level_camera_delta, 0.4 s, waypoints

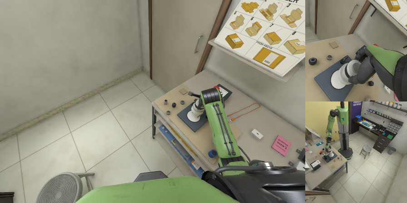R 292 612 417, 1 100 0, 53 -1 85, 52, tips 16 11 124, 25 78 125, 6 78 125, -10 43 55. Base. Camera 801, 0 82 58, 100 0 0

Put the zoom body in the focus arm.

R500503500501504502485t502538491i498483497m501482494r500500501 B500500500
